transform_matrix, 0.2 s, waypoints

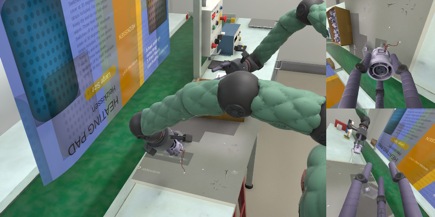R 550 -357 268, 50 86 5, 39 -28 88, 43. L 613 0 170, -12 -63 -77, -56 68 -48, 47. Camera 259 896 937, 33 -78 -54, -93 -36 -5
right matrix: -0.771 0.390 0.503 0.550 0.422 -0.279 0.863 -0.357 0.477 0.878 0.050 0.268; gripper: 0.043
left matrix: -0.821 -0.559 -0.119 0.613 -0.371 0.679 -0.633 0.000 0.435 -0.475 -0.765 0.170; gripper: 0.047

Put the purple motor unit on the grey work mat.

right matrix: -0.764 0.394 0.511 0.528 0.426 -0.289 0.858 -0.418 0.486 0.873 0.053 0.272
left matrix: -0.966 0.243 -0.085 0.588 0.254 0.850 -0.461 -0.023 -0.040 -0.467 -0.883 0.169; gripper: 0.038
